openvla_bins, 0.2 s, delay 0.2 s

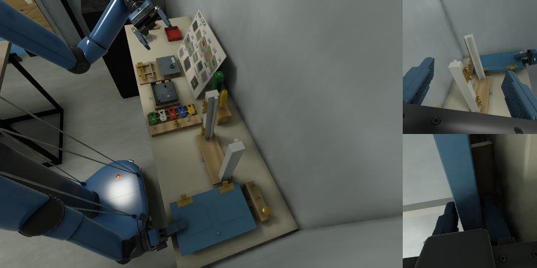R -70 351 746, 92 -32 22, -3 50 86, 38. L -151 -341 671, 54 81 -24, -80 58 16, 94. Base. Camera 862, 3 -50 -86

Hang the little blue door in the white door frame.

128 128 128 128 128 128 102 128 128 128 128 128 128 255 128 128 128
